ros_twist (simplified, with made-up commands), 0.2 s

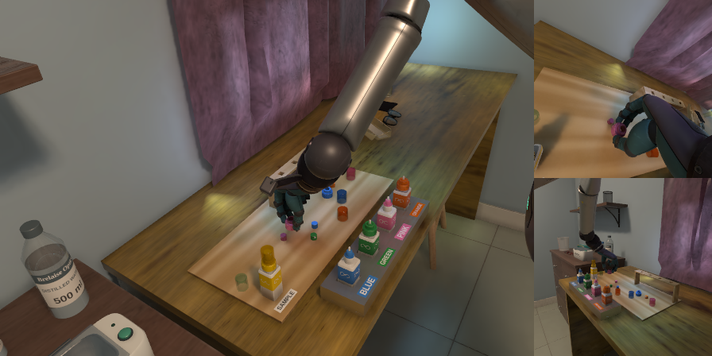R 558 94 87, 1 0 -100, 90 -44 1, 20, tips 15 28 125, 24 62 126, 7 62 126, -10 41 57, -21 40 52. Base. Camera 157 647 635, 54 -65 -54, -81 -59 -9

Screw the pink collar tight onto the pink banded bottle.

twist: {linear: {x: -0.221, y: -0.207, z: 0.104}, angular: {x: 0.01, y: 0.00, z: 1.04}}
gripper: {position: 0.005}
thumb: {thumb_x: 0.000, thumb_y: 0.000, thumb_z: 0.000}
index: {index_x: 0.000, index_y: 0.000, index_z: 0.000}
middle: {middle_x: 0.000, middle_y: 0.000, middle_z: 0.000}
ring: {ring_x: -0.003, ring_y: 0.005, ring_z: -0.005}
little: {little_x: -0.004, little_y: 0.006, little_z: -0.005}
cmd_vel: {linear: {x: 0.000, y: 0.000}, angular: {z: 0.00}}
